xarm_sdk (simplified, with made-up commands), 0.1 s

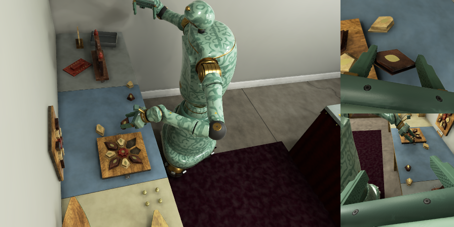R 395 -228 388, 0 92 -40, 97 10 24, 110. L 523 328 81, 75 -29 -60, -36 -93 1, 69. Base. Camera 572 1239 1161, -20 -65 -73, -98 15 14
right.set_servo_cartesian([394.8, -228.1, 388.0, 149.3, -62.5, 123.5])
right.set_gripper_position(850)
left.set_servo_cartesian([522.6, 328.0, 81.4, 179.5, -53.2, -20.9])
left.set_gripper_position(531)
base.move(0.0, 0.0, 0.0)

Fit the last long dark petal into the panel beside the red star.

right.set_servo_cartesian([395.2, -228.5, 387.6, 149.5, -62.5, 123.4])
left.set_servo_cartesian([516.5, 355.5, 80.2, 180.1, -53.6, -25.2])
left.set_gripper_position(456)
base.move(0.1, 0.0, 0.0)
